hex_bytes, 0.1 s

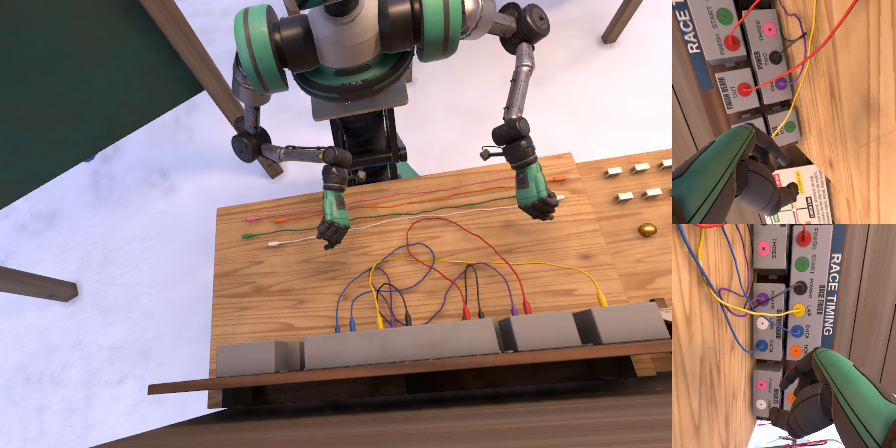R -193 881 296, -62 58 -53, 54 -19 -82, 14, tips 15 27 125, 15 67 125, 6 43 74, -10 40 66, -21 39 59. L 380 885 346, 78 55 -30, 40 -7 91, 13, tips 15 -27 124, 15 -67 125, 6 -43 74, -10 -41 66, -21 -39 60. Base. Camera 1021, -17 92 36, 98 18 0

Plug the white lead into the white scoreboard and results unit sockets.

7AB7378CB8DB807842DBC80080080080080080080080080080080080080080080081F88F87076983F786DD2800800800800800800800800800800800800800800800800800800
